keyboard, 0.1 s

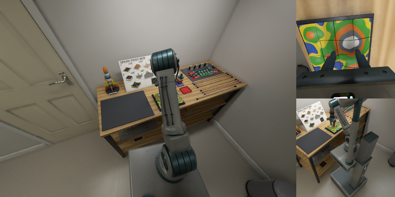R 148 662 617, -1 100 -1, -34 1 94, 52. Base. Camera 715, 0 75 66, 100 0 0

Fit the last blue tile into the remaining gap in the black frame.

-
